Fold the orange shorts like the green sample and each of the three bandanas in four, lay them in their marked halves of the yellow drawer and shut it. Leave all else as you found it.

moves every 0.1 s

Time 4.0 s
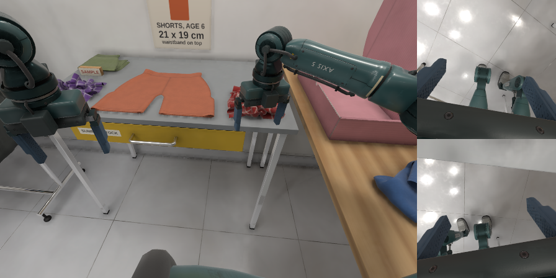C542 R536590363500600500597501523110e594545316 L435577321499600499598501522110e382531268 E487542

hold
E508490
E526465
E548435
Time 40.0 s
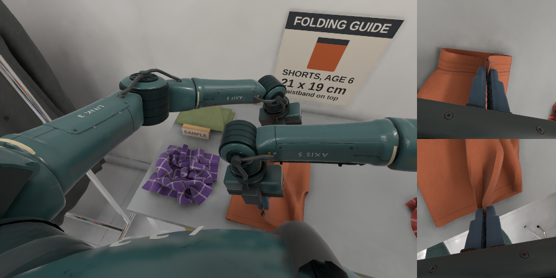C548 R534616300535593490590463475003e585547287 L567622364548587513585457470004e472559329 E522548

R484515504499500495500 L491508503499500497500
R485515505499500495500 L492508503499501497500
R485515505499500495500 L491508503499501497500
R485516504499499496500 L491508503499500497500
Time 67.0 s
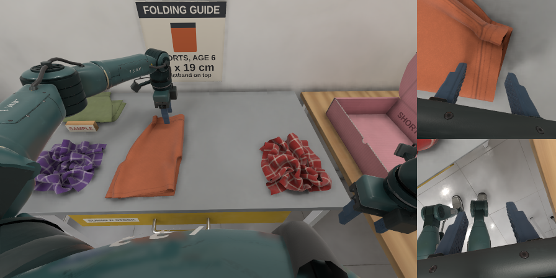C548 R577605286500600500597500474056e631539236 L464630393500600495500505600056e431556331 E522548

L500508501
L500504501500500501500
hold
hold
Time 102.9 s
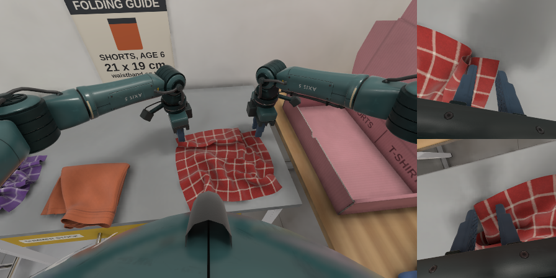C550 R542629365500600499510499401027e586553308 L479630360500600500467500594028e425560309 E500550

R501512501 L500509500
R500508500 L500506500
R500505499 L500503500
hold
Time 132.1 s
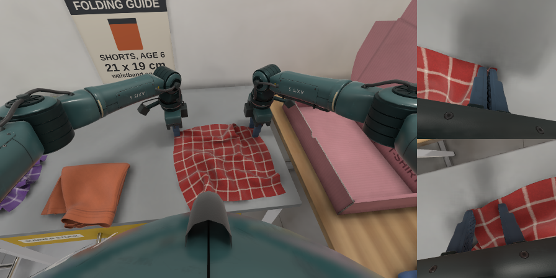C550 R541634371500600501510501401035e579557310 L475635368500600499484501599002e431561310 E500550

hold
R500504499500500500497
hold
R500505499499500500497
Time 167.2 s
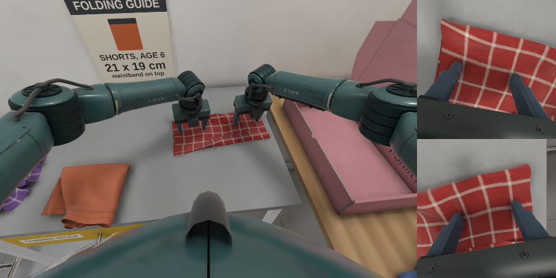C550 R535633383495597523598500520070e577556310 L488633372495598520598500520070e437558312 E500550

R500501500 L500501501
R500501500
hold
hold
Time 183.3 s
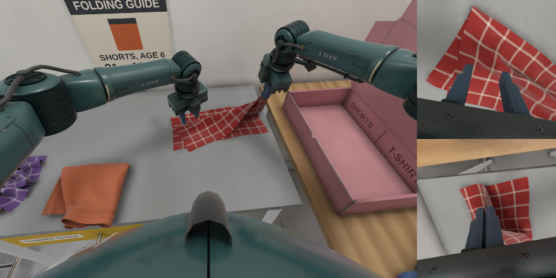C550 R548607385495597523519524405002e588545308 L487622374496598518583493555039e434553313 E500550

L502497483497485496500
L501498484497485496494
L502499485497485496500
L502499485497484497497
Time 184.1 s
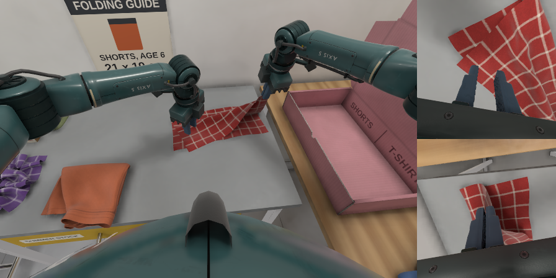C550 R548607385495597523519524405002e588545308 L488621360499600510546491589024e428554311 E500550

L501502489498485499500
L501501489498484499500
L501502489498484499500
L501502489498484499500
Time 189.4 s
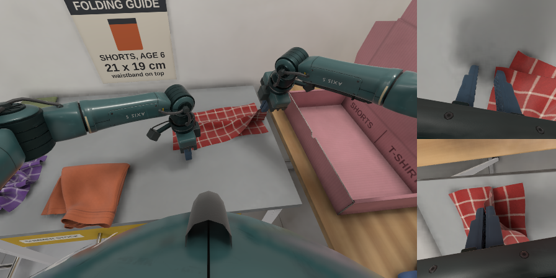C550 R548618381493594532519533407002e595550304 L485635345501600498472502596024e422563307 E500550

R501513494504500501500 L494501498500503501500
R501514494504500501500 L494501498500502501500
R501514494504500501500 L493501499500502500500
R501513494505500500500 L493501499499503500500
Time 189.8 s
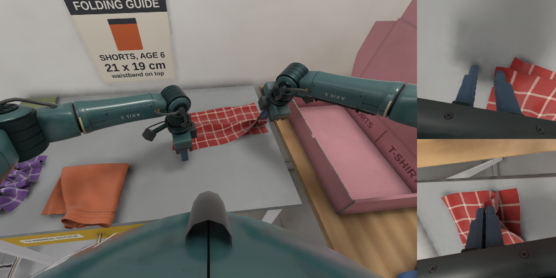C550 R548623378492592538518539410002e599553302 L482635345500600499476502597024e420563306 E500550

R501513494505499500500 L494501498499503500500
R502513494504500501500 L494501498500503500500
R502512494504500501500 L495501498500502500500
R502511494504500501500 L495501498500502500500
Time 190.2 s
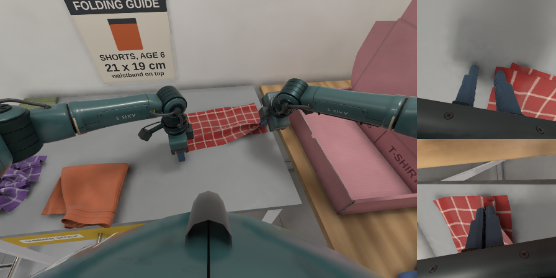C550 R549629375491589544518545412002e602555299 L480635344500600498479502598024e418563306 E500550

R501509496503500501500 L496501499500502500500
R500506497 L497501499
R500503499501500500500
R501501500 L500501500499500500500
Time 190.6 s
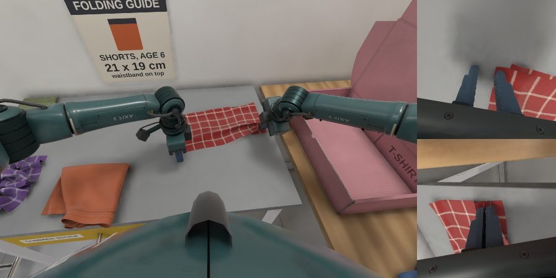C550 R549631374490588546517547414002e603557298 L479635344500600499481502598024e417563305 E500550

L500501500
hold
hold
R500501499501500500500
R501501497503500500500
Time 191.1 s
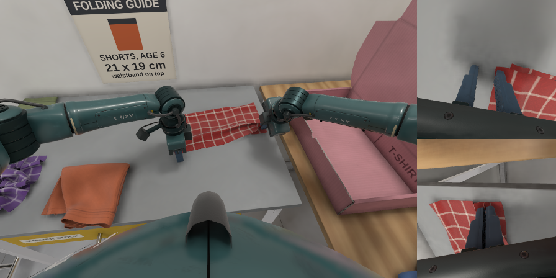C550 R549631374490588547517548414002e604557297 L479635344500600498481502598024e417563305 E500550

R502502494504500500500
R502502493505500501500
R502503492506499501500
R503502492506499501500
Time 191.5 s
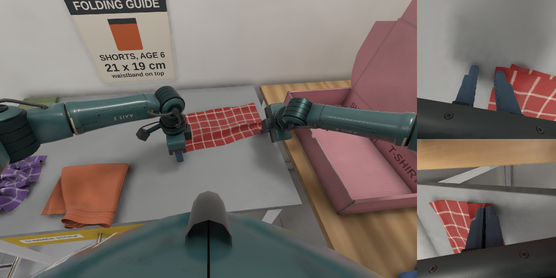C550 R550632371489584554517555418002e607558294 L479635344500600498481502598024e417563305 E500550

R502501494505500501500
R501501496504500501500
R500500498
R500500499
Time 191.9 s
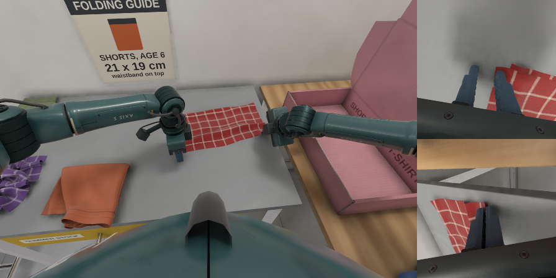C550 R551632369488581557517559421002e610560291 L479635344500600498481502598024e417563305 E500550

hold
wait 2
R500501498498500499518 L500498500
R500501496495500499500 L500495500
R501500494491501498500 L500491500
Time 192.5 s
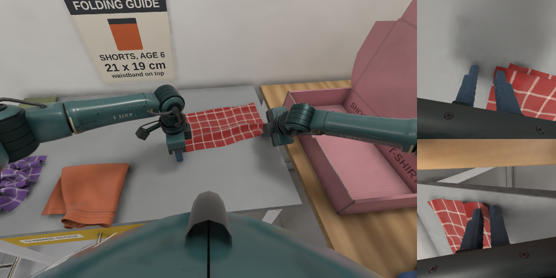C550 R551632368489583555517556419011e609559292 L479634344500600498481502598024e417562305 E500550

R502501491487501497500e495488509 L500489500
R502502487485500497500 L501488500
R502501486485500497500 L501488501
R502499487485500497500 L500487500
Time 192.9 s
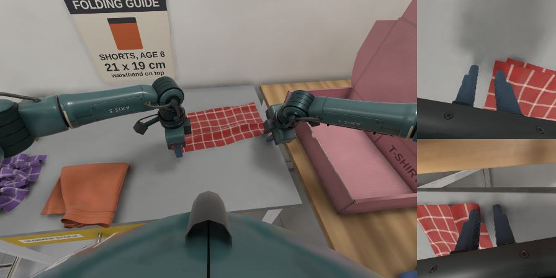C550 R552632363493594535519535408020e607554295 L479628344500600498481502598024e416560306 E500550

R501496490485500497500 L499488499
R499492491487498497500 L496487500
R499487491489496497500 L493486500
R499483492489496497500 L489486499
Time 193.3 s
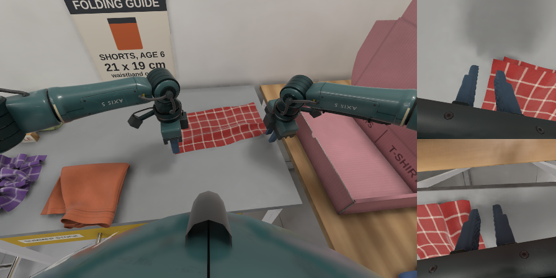C550 R552628359497599517524517404020e604552298 L477622344500600498481502598024e413557306 E500550

R498481494489496497500 L487487498
R497482496492495498500 L486488498
R497484497495494499500 L487488499
R497485497496493499500 L487488499
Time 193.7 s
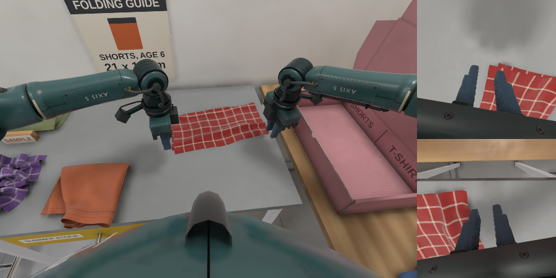C550 R551620357499600506532506405020e602548301 L471617343500600498481502598024e408554304 E500550

R497486498497493499500 L486489499
R496487498497493499500 L486490498
R496488498497494499500 L487491498
R497491499497495499500 L490494499
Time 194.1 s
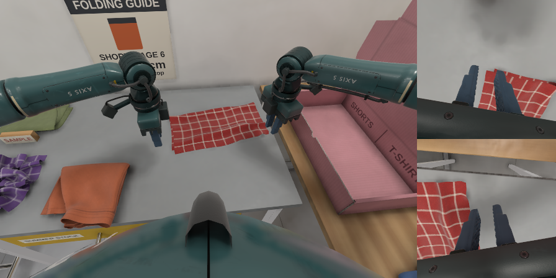C550 R549615356500600501541501409020e601546302 L466613342500600498481502598024e403552302 E500550

R498493500 L492496500
R499497501499498500500
R500499500500499500500
hold
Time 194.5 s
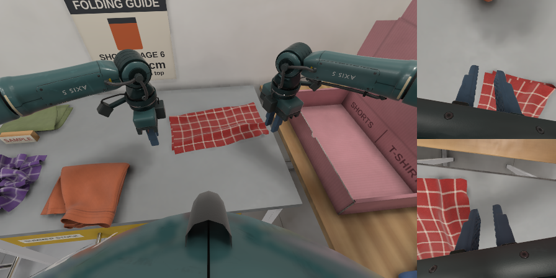C550 R549614356500600500543500410020e600545303 L464612342500600498481502598024e402551301 E500550

hold
R498500500500498500520 L500500500501502500516
R496500499501495499500 L499500501501504500500
R494499498502491498500 L499499503501505500500
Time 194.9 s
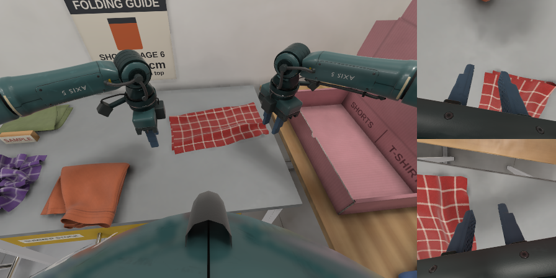C550 R548614356501600501548501412038e599545303 L464612343500600499485501599040e402551301 E500550

R492499497503488498500 L499499505501507500500
R491499496504486498500 L499499505501509501500
R491500496504485498500 L498499505501509501500
R491499496504485498500 L498498505501509501500
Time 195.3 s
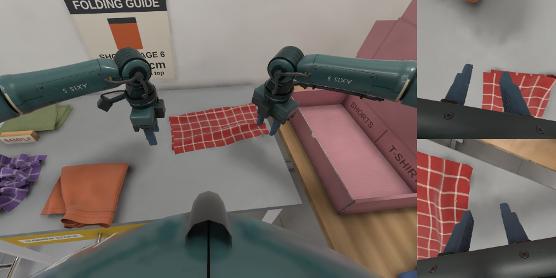C550 R544613354503600507565504424040e599544303 L463611345499600500497500600040e402551301 E500550

R490499496503485498500 L499498505501509500500
R490499496503485498500 L499499505501509500500
R490499497504485498500 L499499506501509500500
R490499497504485498500 L499498506502509501500
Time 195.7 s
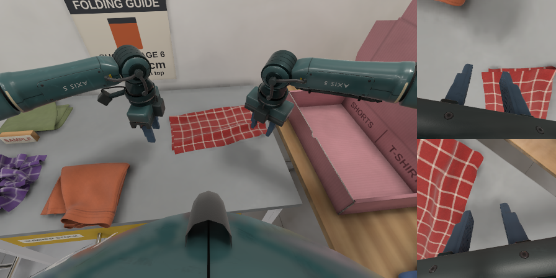C550 R540613353503599514580505441040e599543303 L463611347499600501510499599040e403550301 E500550

R490499496504485498500 L499498505502509501500
R490499495504485498500e499494501 L499499505501510501500
R490499496504485498500 L499499505501509500500
R490499497503485498500 L499499505501509500500
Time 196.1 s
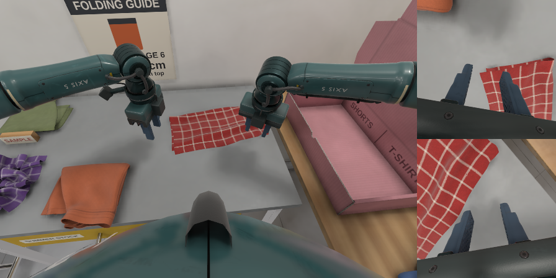C550 R536613351503598520592506460040e598542304 L463611349499600504524497597040e403550302 E500550

R490499496503485498500 L498499505501509500500
R490499496504485498500 L499498505501509501500
R490499496504485498500 L498498505502509501500
R490499496503485498500 L499499505502509500500
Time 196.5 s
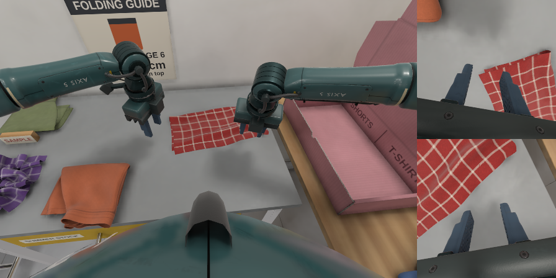C550 R531612349500597526598505482040e598541304 L462610351498600506537495593040e403549302 E500550

R490499497503485498500 L498499506501509500500
R490499496504485498500 L498498506501509501500
R491499496504485498500 L499498505501509501500
R491499496504486498500 L499499504501509500500
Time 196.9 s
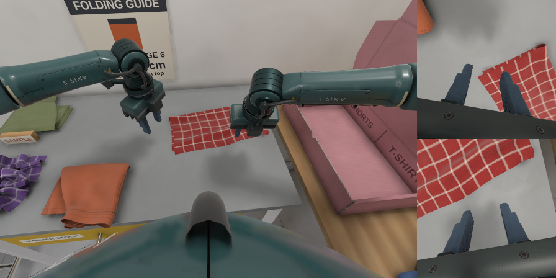C550 R527612348497595531600502504040e597541304 L461609354499600507549494587040e403548302 E500550

R492499497503487498500 L499499504501508500500
R493499497502490499500 L499499504501506500500
R495500498502493499500 L499499503501504501500
R498500499
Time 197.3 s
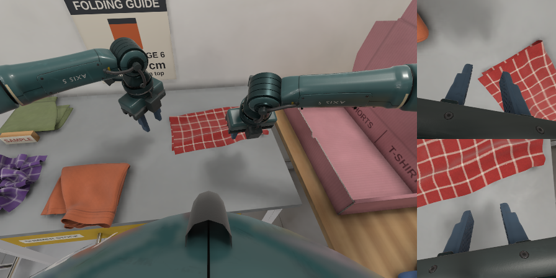C550 R525612347494594534599500517040e597540305 L461609355499600509556493583040e403548302 E500550

R499500500500499500500 L500500500500501500500
hold
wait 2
B500500499
B500501497
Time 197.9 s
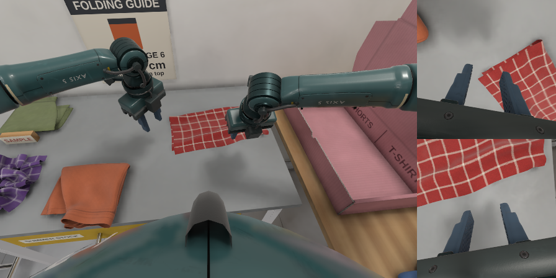C550 R525612347494594534598500518040e597540305 L461609355499600509557493582040e403548302 E500550

B501502495
B501502493
B502503492
B502503490
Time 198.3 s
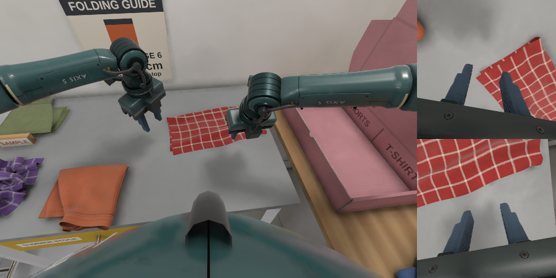C550 R525612347494594534598500518040e597540304 L461609355499600508557493582040e403548303 E500550

B502504488
B502504486
B502505485
B502505484
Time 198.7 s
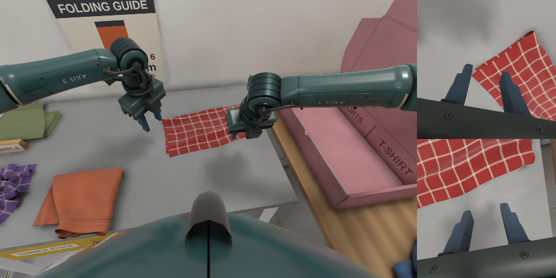C550 R525612347494594534598500518040e597540304 L461609355499600509557493582040e403548303 E500550

B502505484
B503505483
B503505483
B503505482
